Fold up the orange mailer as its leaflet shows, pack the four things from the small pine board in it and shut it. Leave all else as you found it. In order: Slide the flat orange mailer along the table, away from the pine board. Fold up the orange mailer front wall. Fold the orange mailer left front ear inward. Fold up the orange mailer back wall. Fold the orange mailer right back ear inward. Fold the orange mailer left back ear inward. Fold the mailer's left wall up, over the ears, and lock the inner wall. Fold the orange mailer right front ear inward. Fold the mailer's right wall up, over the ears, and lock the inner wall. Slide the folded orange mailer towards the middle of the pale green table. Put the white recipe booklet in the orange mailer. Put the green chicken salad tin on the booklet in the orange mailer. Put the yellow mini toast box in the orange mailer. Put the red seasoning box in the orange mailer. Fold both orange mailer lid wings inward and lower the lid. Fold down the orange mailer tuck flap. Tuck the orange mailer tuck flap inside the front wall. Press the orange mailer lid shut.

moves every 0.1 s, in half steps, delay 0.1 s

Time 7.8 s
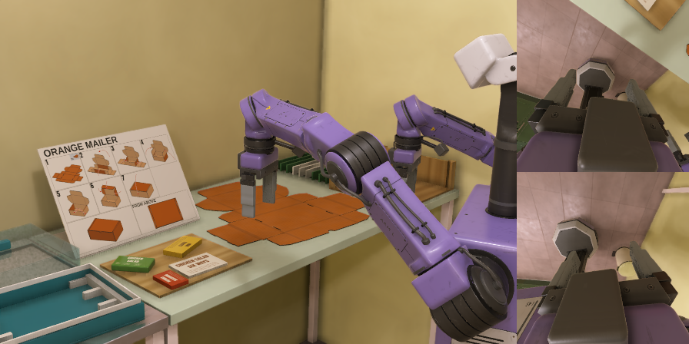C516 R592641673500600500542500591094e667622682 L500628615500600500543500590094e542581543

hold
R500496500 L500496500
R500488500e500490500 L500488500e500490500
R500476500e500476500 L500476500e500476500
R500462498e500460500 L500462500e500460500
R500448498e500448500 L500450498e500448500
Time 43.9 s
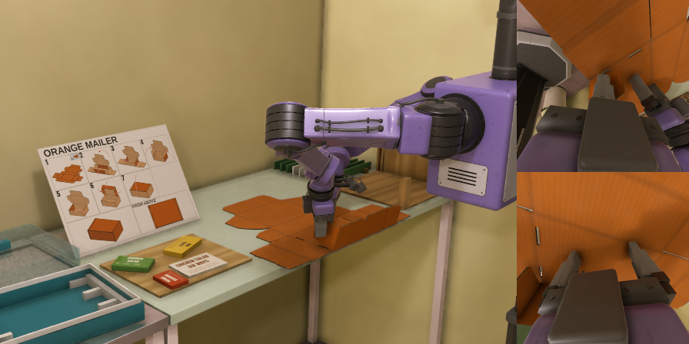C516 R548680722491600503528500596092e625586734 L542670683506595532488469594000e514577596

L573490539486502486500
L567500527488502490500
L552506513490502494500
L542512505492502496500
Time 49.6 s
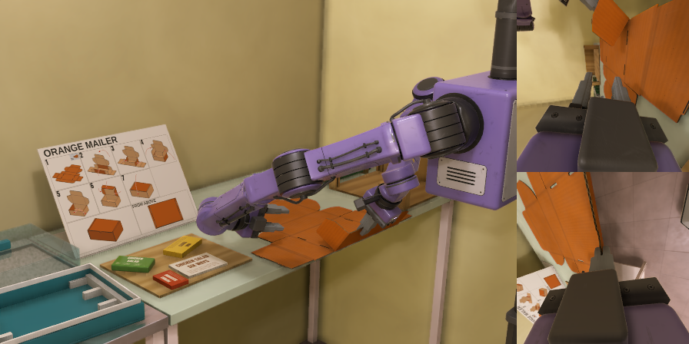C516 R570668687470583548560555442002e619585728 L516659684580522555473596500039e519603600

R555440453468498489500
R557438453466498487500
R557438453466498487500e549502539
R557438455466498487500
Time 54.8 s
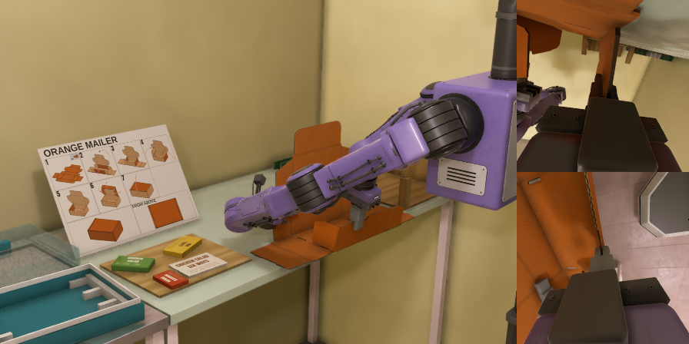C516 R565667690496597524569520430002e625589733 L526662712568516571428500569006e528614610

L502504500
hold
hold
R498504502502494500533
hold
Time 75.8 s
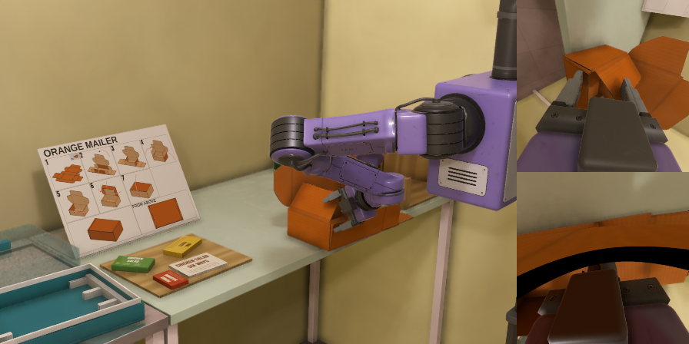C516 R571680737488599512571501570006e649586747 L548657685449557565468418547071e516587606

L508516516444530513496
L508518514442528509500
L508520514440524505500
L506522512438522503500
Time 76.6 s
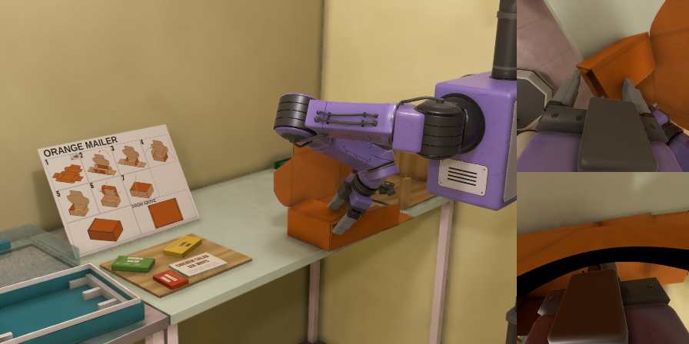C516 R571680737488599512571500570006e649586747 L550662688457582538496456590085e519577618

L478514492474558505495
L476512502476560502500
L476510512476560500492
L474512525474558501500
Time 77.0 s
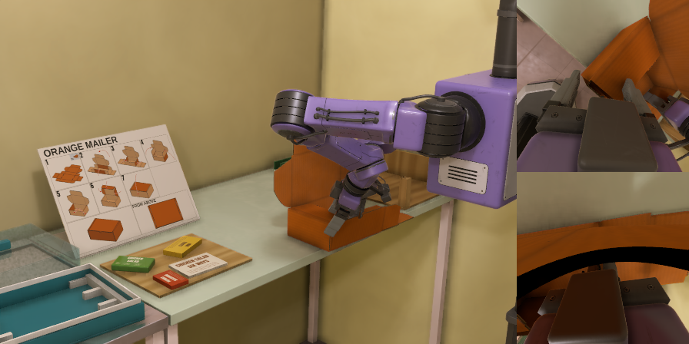C516 R571680737488599512571500570006e649586747 L548663687464585539520467592081e518574613

L473514533474556503493
L471520539478552508500
L469528543482548514493
L465534545484542518500
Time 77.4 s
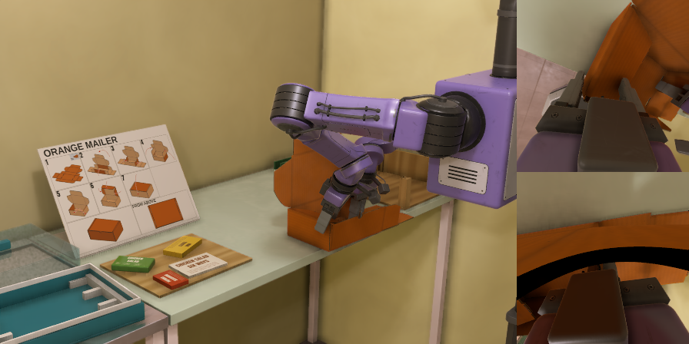C516 R571680737488599512571500570006e649586747 L544665691475590536550480584059e518571612

L463538545486536518494e517510542
L459536545488528518500e519514544
L459536545488522518494e519516542
L455536545488518518500
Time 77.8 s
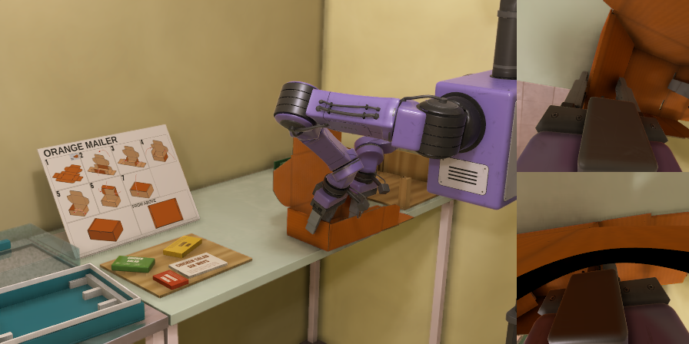C516 R571680737488599512572500570006e649586747 L539670696473590535567491574049e520571618

L457534547488514518490
L465530533492510514500
L476524522494506510490
L482518510496502508500
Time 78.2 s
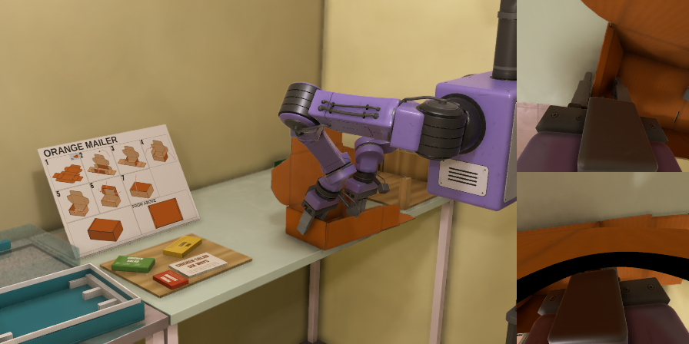C516 R571680738489599512573500568006e649586747 L532674700468589532572501569034e523573624

L486514506494500506490
L484514502494498506500
L482514498490496508490
L480514496490496508490
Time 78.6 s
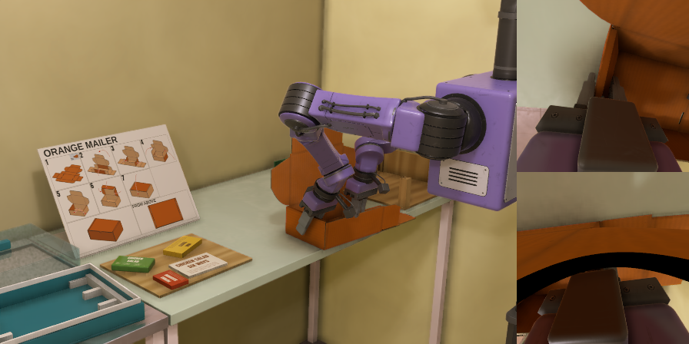C516 R571680738489599512573500568006e649586747 L532674701468589533574501567028e522573624

L480514494490494508490
L480516494490494508490
L482516494488494508490
L482516494488494508490
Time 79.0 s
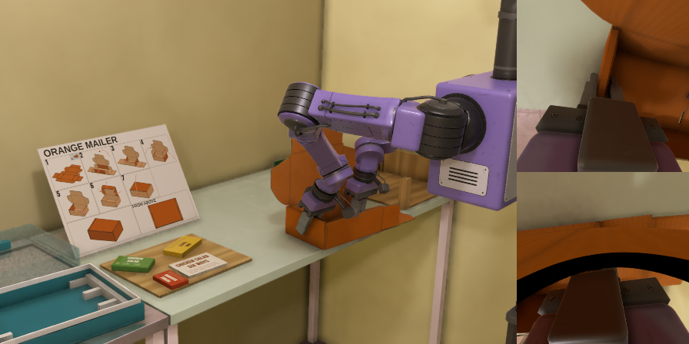C516 R571680738489599512573500568006e649586747 L531674701469588535575501566023e522573622

L484516496488494508490
L484516496488492508490
L486516498488492508491
L488516498488492506492
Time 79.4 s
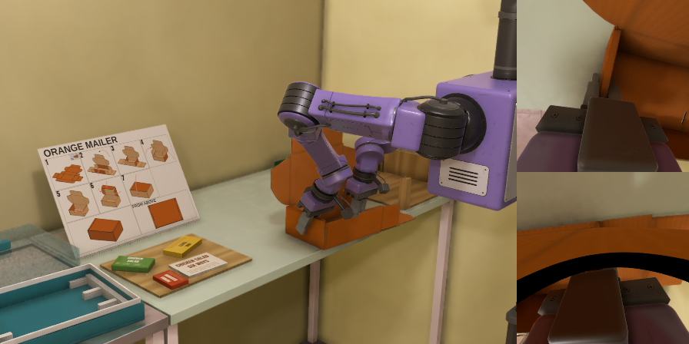C516 R571680738489599512573500568006e649586747 L530674700468588535575502566016e522573622

L490516500488492506492
L490516500490492504493
L490516500490492502493
hold
hold
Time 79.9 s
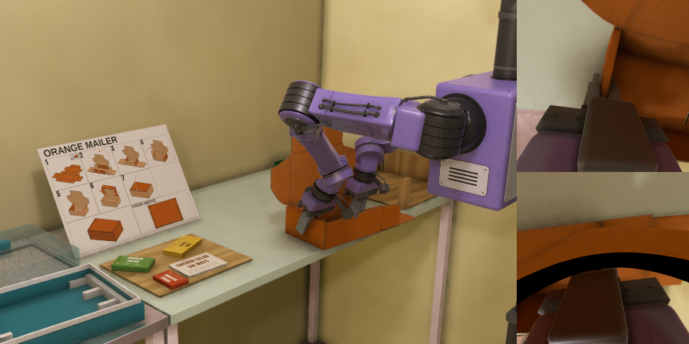C516 R571680738489599512573500568006e649586747 L530674700466588534576504565015e522572623

L490516500492490502500
hold
hold
hold
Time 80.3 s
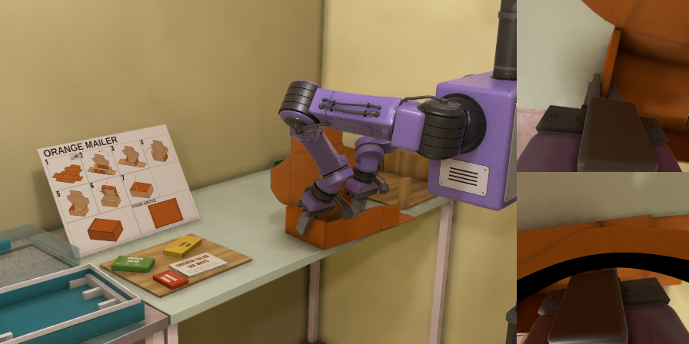C516 R571680738489599512573500568006e649586747 L530674700466588533575504566015e522572623

hold
L490514502494490502510
hold
L494512502
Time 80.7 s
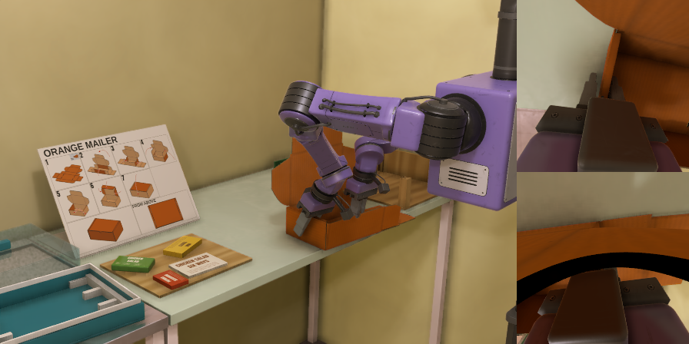C516 R571680737489599511573500569006e649586747 L530675699466589532575505566025e522572623

L498510500
L498514500
L496518500500500500490
L496520502
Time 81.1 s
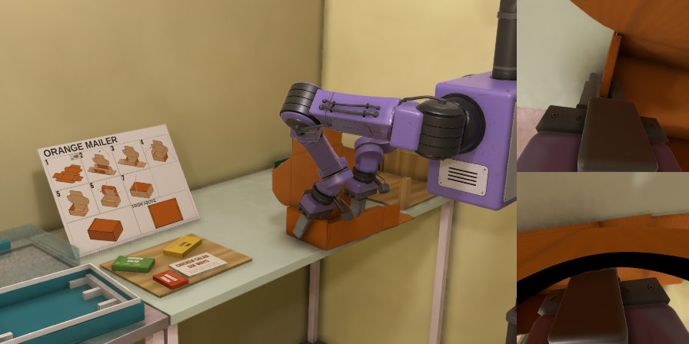C516 R571680737489599511572500569006e649586747 L529677700464589529573507568024e523573625

L496524500
L496528500
L496532500498498502497
L496532498
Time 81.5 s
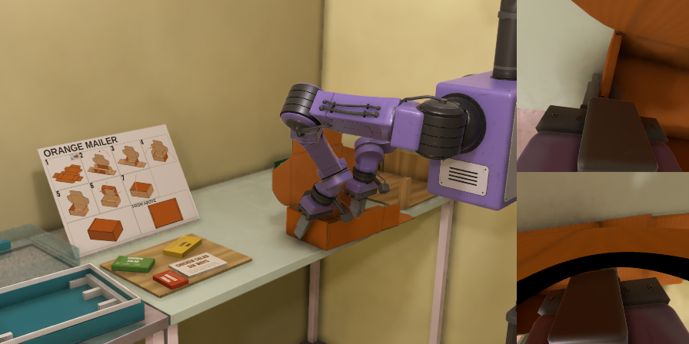C516 R571680737489599511572500569006e649586747 L529677700465589530573506568016e523574625

L494532498
L494530500500498502507
hold
L494528500
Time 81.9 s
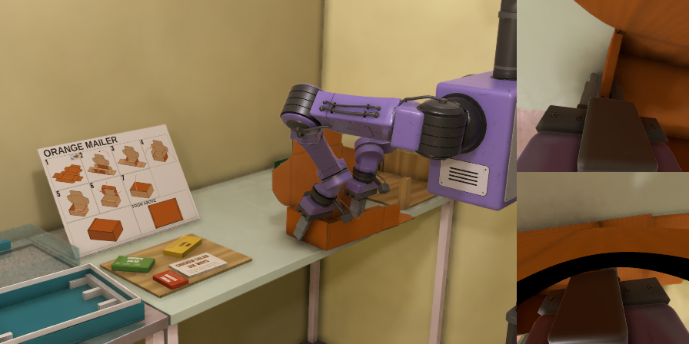C516 R571680737489599511572500569006e649586747 L529678700466590529573506568023e523574625

hold
hold
hold
L494522504504498502500
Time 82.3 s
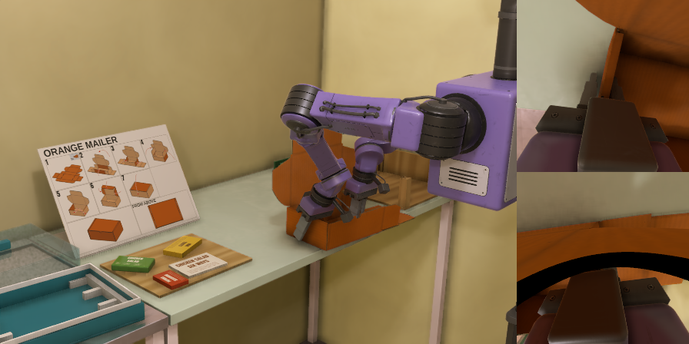C516 R571680737489599511572500569006e649586747 L530678699467590528573506568023e523574625

L498514506510498498500
L500512508514498496486
L498510508
L498512506508500500500
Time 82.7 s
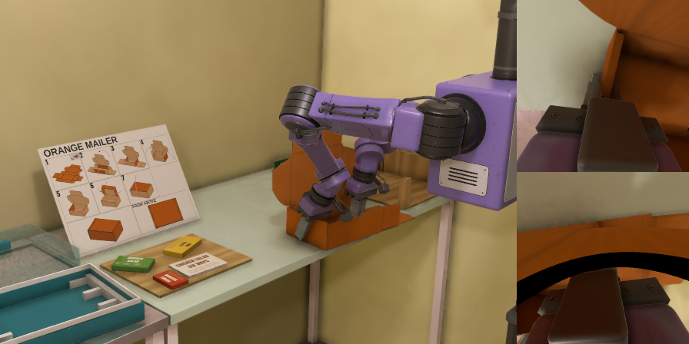C516 R571680737489599511572500569006e649586747 L530678700469590531573502568015e523575624

hold
hold
hold
L496512504504500504490
hold
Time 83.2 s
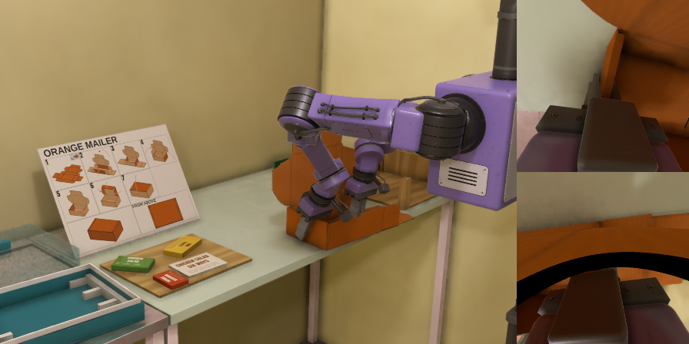C516 R571680737489599511572500569006e649586747 L530678700471590532573500568014e522575623

hold
hold
hold
hold
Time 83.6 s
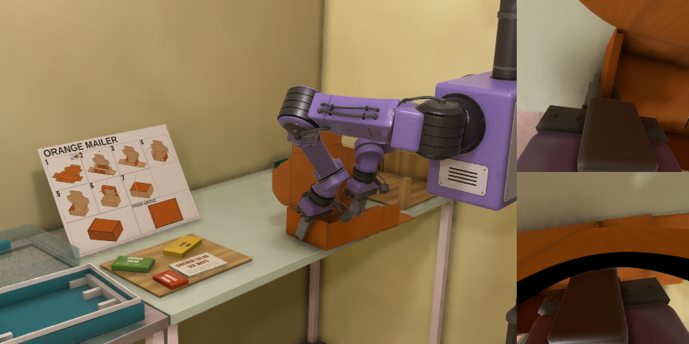C516 R571680737489599511572500569006e649586747 L530678700471590532574500567014e522575623

R500516496498496496511
R500510496498496496528
R502506496
R506496506
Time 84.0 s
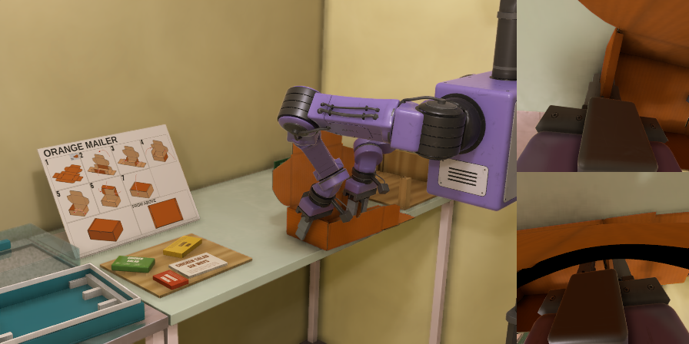C516 R571680736489599511571500570034e648586747 L530678700471590532574500567013e522575623

R504472504
R502444504
R496418500 L494512504
R498408500e522454510
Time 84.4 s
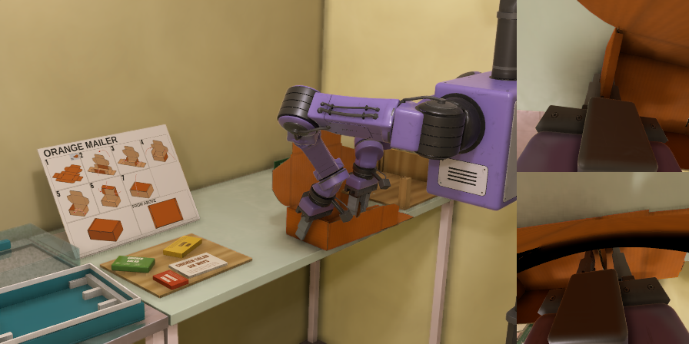C516 R571677737490599510571500570034e649584747 L530678700471590532574500568013e522575623

R498406500e520458508
R502408502498502500488 Le498512498
R522428496496518506500
R546450487494536514478
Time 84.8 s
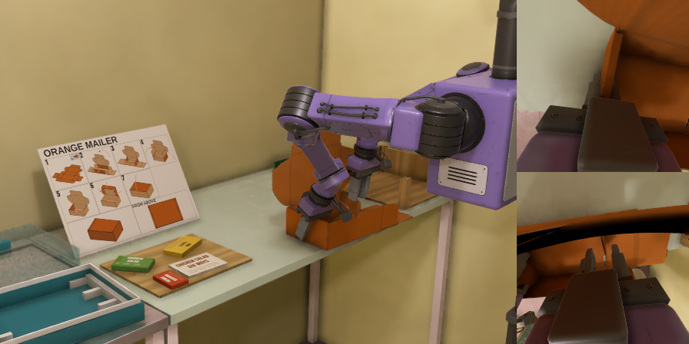C516 R572663737490599510571500570032e653577749 L530678700471590532573500568013e522575623

R568470481494552520500
R578478478492562524490
R579482472493564526500
R579484466489564526500
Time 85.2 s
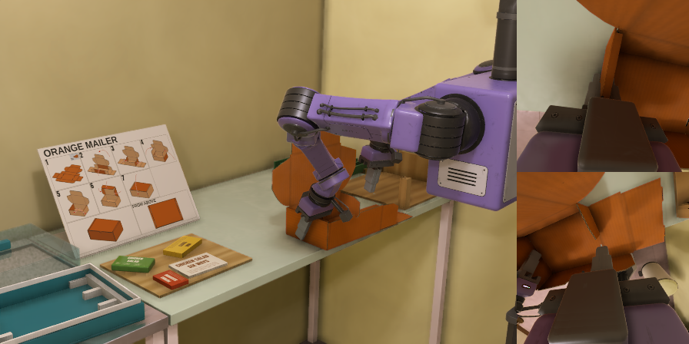C516 R581655734482598511586510550000e665576751 L530678700471590532573500568013e522575623

R579490450485564526500
R579494436480562524500
R579498424478562524500
R576506418476558524500
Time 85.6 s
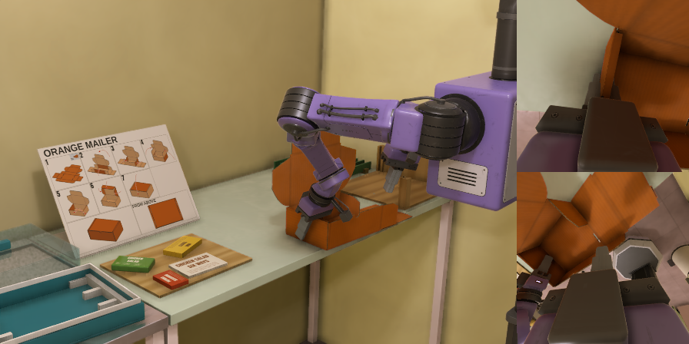C516 R592654728474596512595523523000e681577750 L530678700471590532573500568013e522575623

R565532427478552522500
R551566441480542516500
R529598465486526510500
R512614488e488544498
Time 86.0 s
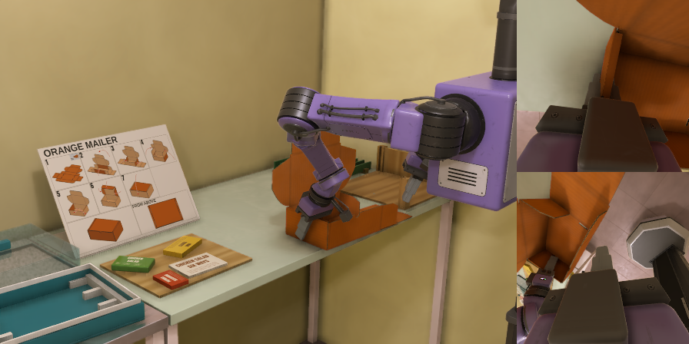C516 R603658715465593510593536490000e693581747 L530678700471590531573500568013e522575623

R498592520e490534498
R493558546
R483524566498500500500
R473506573496500500500
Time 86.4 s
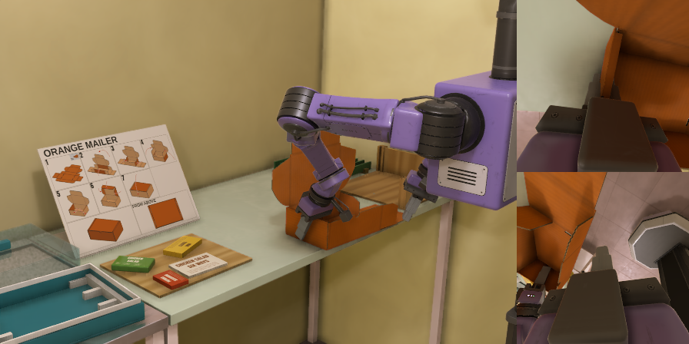C516 R604671717464593509592537486000e692586747 L530678700471590531573500568013e522575623

R457500567494500500500
R445498557490498500500
R433498539488498498500
R424498526486498496500
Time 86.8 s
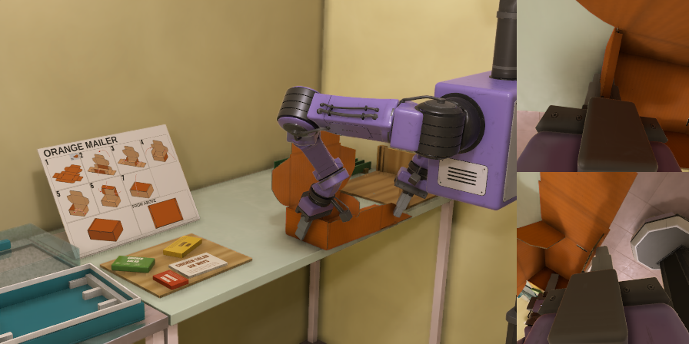C516 R598672727464593506592536485000e691585747 L530678700471590531573500568013e522575623

R418498506484498496500
R418498492484496494500
R420498478482496492500
R423498466484496488500
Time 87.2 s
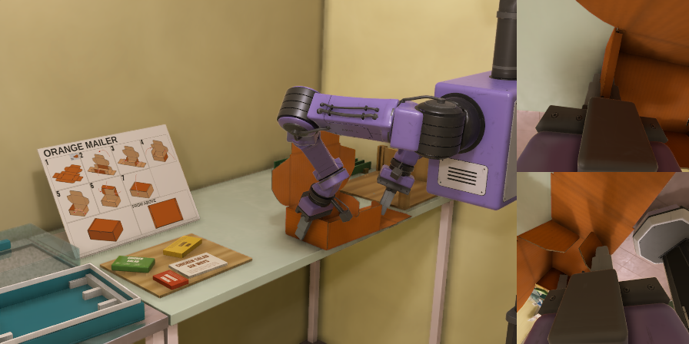C516 R588671729466594499593534484000e681585749 L530678700471590531573500568013e522575623

R429500455484498486500e410510500
R439500447486498484500e414512496
R457502447490498486500e432512493 L498512502504500504504
R473502453492498490500
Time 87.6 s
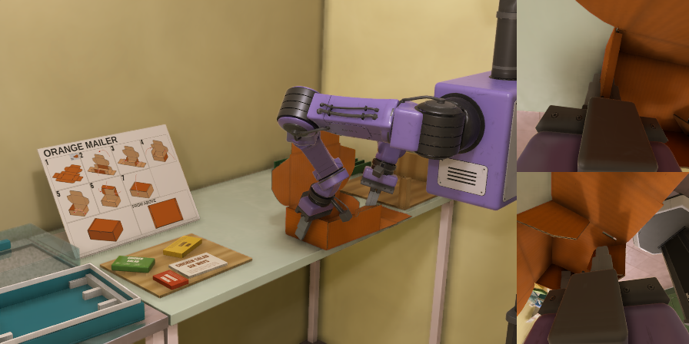C516 R576671722473596490595525483000e667586750 L530678700471590531573500568013e522575623

R485502460496498492500
R491502468
R494500478
R498498490
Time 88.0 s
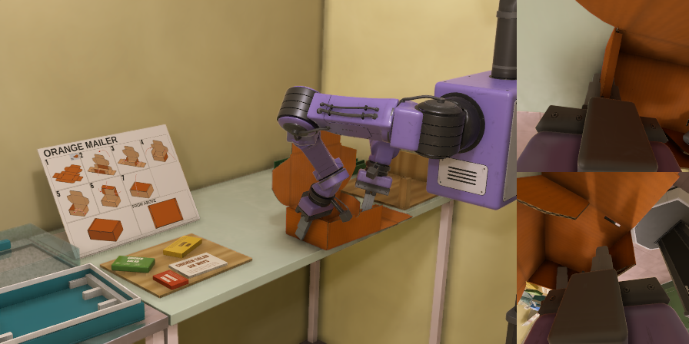C516 R574671716477597487596521483000e660587749 L530678700471590532574500567013e522575623

R512482518502502504500
R529464545506502510500
R547450567510504516500
R561442573512502518500
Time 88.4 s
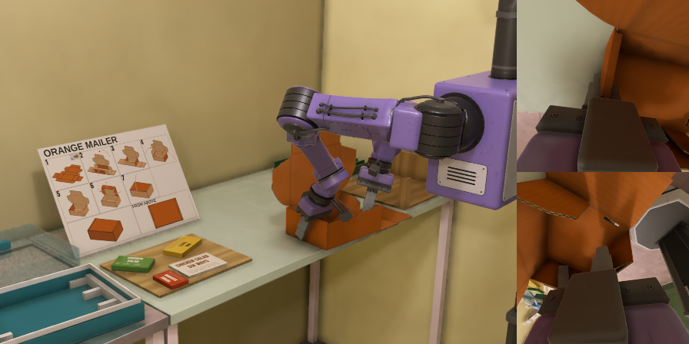C516 R576668719475596489596523483000e662586750 L530678700471590532574500568013e522575623

R569434563516502518500
R573434549518506516500
R575462535522518520500
R575496527525534526500
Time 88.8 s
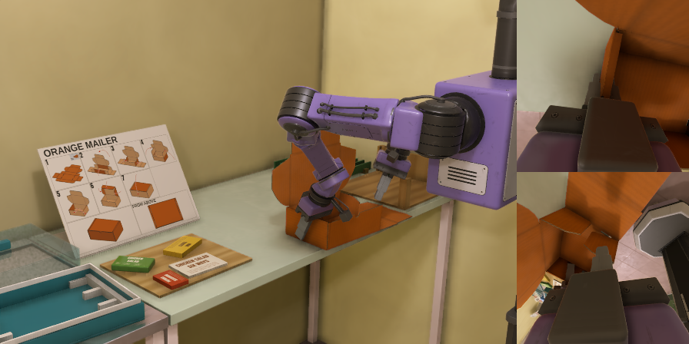C516 R586659728466594498593533483000e679581750 L530678700471590531573500568013e522575623

R576526518525546534500
R574540517525550538500
R574544513527552539500
R574546513527554539500
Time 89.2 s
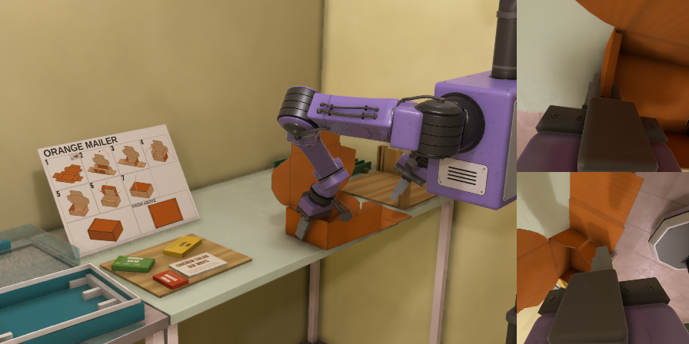C516 R598662731453586519581550470000e696582746 L530678700471590531573500568013e522575623

R574546513527554541500
R574544513527554541500
R574544513529554541500e508548488
R568540511527550541500
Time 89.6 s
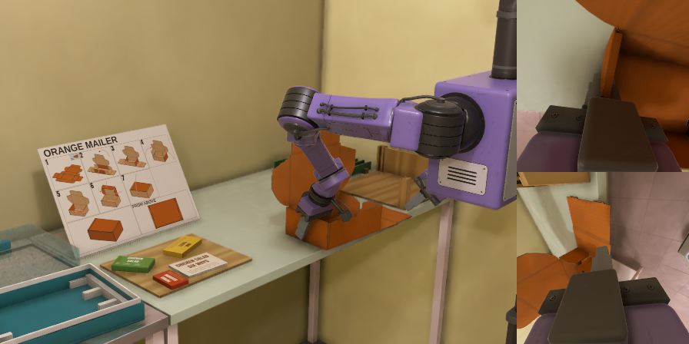C516 R608668733447574541562567459000e704587742 L530678700471590531573500568013e522575623

R550530507521538532500
hold
R510506502506510510500
hold
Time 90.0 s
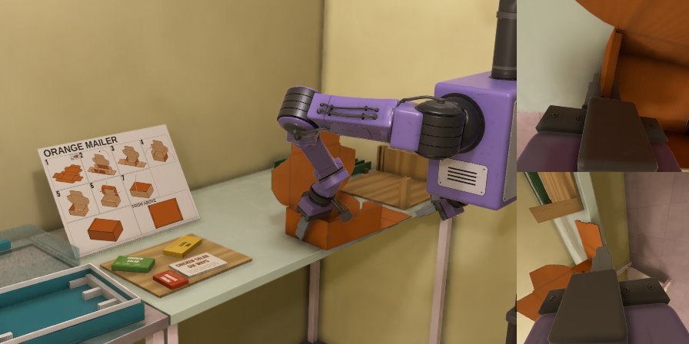C516 R617673734446558561539581456000e703593741 L530678700471590531573500568013e522575623

hold
hold
R494524508502498502500
R490546516504496504500
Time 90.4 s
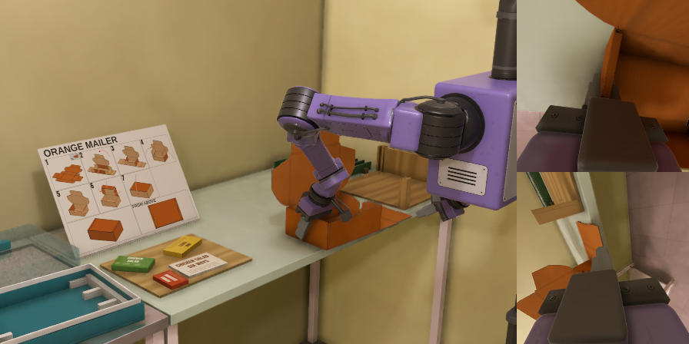C516 R618674734446557562537582457000e702594741 L530678700471590531573500568013e522575623

R486566524506496504500
R481570530506496506500
R471562539508496506500
R461550547508496508500
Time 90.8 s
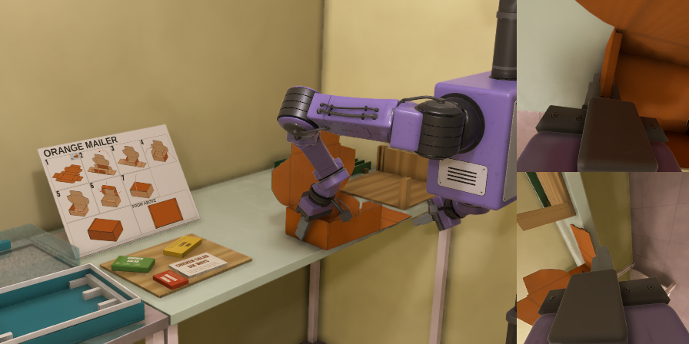C516 R616681737444554563536584460000e698598742 L530678700471590531573500568013e522575623

R451536553510498508500
R449522557508498508500e468520503
R465490551506492506500
R487460540502484504510
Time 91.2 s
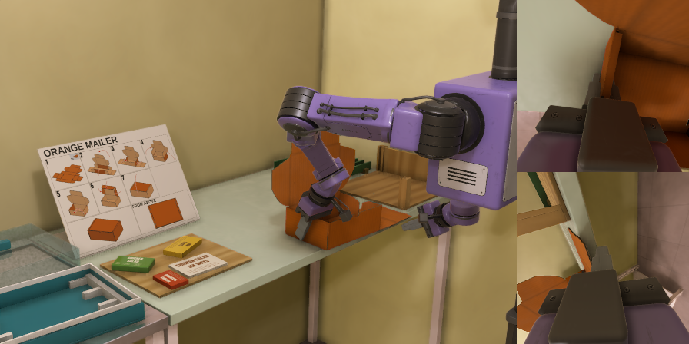C516 R609688745441548565533588465000e691602743 L530678700471590531573500568013e522575623

R500432524500480500500
R502418508496480496520
R496416490494482492500
R489418474490484490524
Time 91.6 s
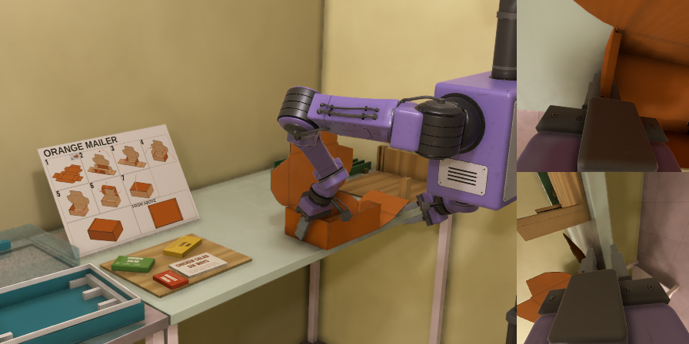C516 R609680749436548560535588468029e698596743 L530678700470590531572500569013e522575623

R481424460486488490500
R475432448478496492516
R465442441468506499500 L498512502504502506500
R455452435458518507513
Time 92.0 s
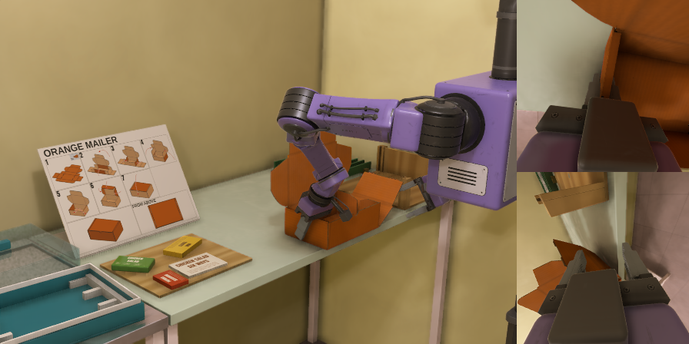C516 R606667743435556551542583463069e705588741 L530678700471590531572499569013e522575623

R447460431454526515500
R443466431454530521504
R439470433465530527500e426532521
R435474439479532528494e410548522
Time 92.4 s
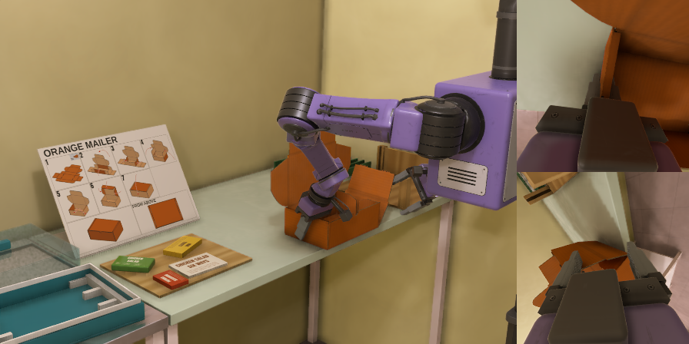C516 R599661733436562546530575441085e700588743 L530678700470590531572499570013e522575623

R427476445497532532500
R427478453509532532500
R443484467511526526500
R464490481508516516500
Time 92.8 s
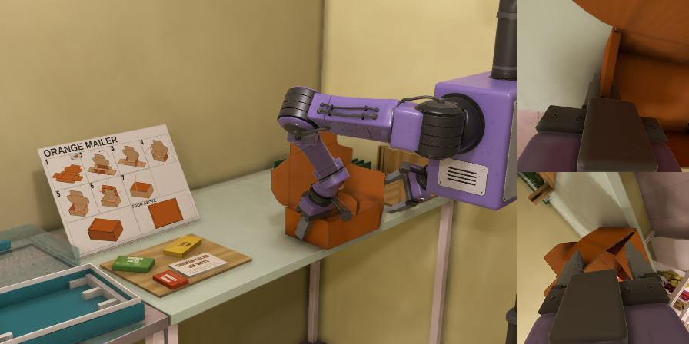C516 R590658726435555553511575435079e685596746 L530678700470590531572500569013e522575623

hold
hold
hold
hold
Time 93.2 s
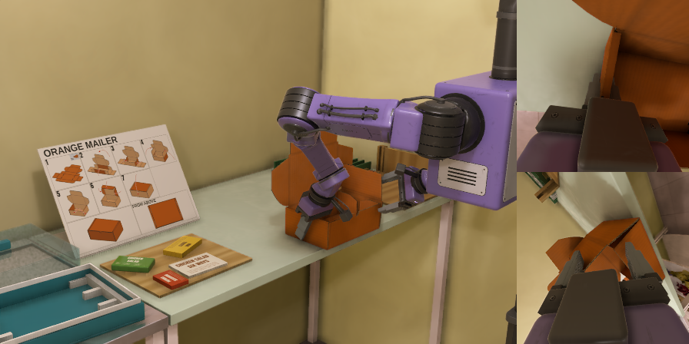C516 R586656723436548560501578437079e677601746 L530678700471590532573500569013e522575623

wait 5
R496502502
hold
hold
hold
hold
R492500498512490488496
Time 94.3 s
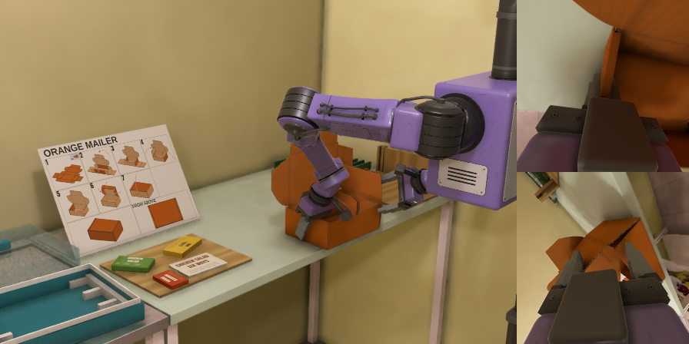C516 R586657723436548560501578437079e677601746 L530678700471590531573500569013e522575623

R486500498522478476493
R480502496531470465500
R478502498535466459500
R478504494533464457500e476484506
